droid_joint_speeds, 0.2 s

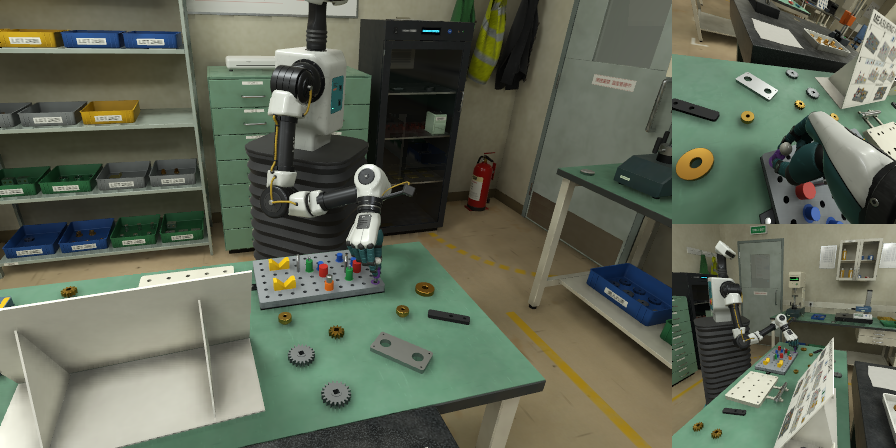R joints -1 18 116 -20 -100 92, 381 -408 63, 26 0 -97, 0 -100 0, 5, tips 15 33 124, 17 60 126, 7 45 63, -10 43 56, -22 41 51. Torso joints 352. Base. Camera 652 -1253 624, -37 81 -45, 91 42 3

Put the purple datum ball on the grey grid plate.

[-0.04, -0.03, -0.03, -0.03, 0.06, 0.02, 1.00, 0.000, 0.000, 0.000, 0.000, 0.000, 0.000, 0.000, 0.000, 0.000, 0.000, 0.000, 0.000, 0.000, 0.000, 0.000, 0.000, 0.000, 0.000, 0.00]
